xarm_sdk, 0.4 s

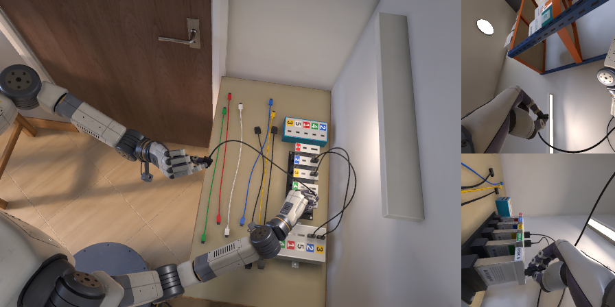R 625 -586 937, 61 -63 -48, 79 42 45, 0, tips 13 40 123, 29 53 126, 6 55 127, -10 43 56, -22 41 51. L 482 -273 1157, 58 -81 5, 68 45 -58, 0, tips 15 -37 124, 16 -55 126, 7 -45 63, -10 -43 56, -22 -42 51. Base. Camera 207 -480 2000, 37 17 -91, 50 -86 4
right.set_servo_cartesian([625.0, -585.6, 936.6, 137.2, 48.8, 82.8])
right.set_gripper_position(0)
right.move_thumb(12.8, 40.2, 123.0)
right.move_index(28.7, 53.0, 125.7)
right.move_middle(5.6, 55.0, 127.1)
right.move_ring(-10.4, 43.3, 55.9)
right.move_little(-21.9, 41.5, 50.6)
left.set_servo_cartesian([482.3, -272.6, 1157.1, -84.7, 54.7, -139.9])
left.set_gripper_position(0)
left.move_thumb(15.2, -37.3, 123.9)
left.move_index(16.1, -55.1, 125.9)
left.move_middle(6.5, -44.9, 63.0)
left.move_ring(-10.1, -42.8, 55.5)
left.move_little(-21.9, -42.2, 50.9)
base.move(0.0, 0.0, 0.0)

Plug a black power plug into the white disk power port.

right.set_servo_cartesian([621.0, -590.0, 901.7, 138.3, 48.6, 83.7])
right.move_thumb(19.5, 71.0, 107.3)
right.move_index(19.0, 35.6, 117.4)
right.move_middle(4.4, 34.2, 114.8)
right.move_ring(-10.6, 43.5, 55.8)
right.move_little(-21.2, 40.7, 51.1)
left.set_servo_cartesian([480.4, -269.9, 1157.6, -84.4, 54.6, -139.7])
left.move_thumb(17.9, -58.4, 115.1)
left.move_index(20.4, -32.9, 116.0)
left.move_ring(-10.3, -43.0, 55.2)
left.move_little(-21.5, -42.1, 50.9)
base.move(0.0, 0.1, 0.0)
